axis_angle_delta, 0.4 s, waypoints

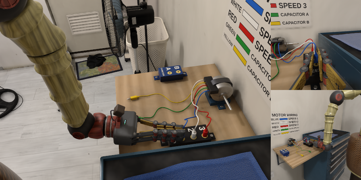R 603 135 67, 94 -31 -10, -31 -95 1, 11. Camera 441 -215 618, 11 70 -70, 97 -24 -9

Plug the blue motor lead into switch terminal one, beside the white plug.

position: -0.2 -0.1 -1.2; rotation: 0.01 0.97 0.23 1.1; gripper: 0.0
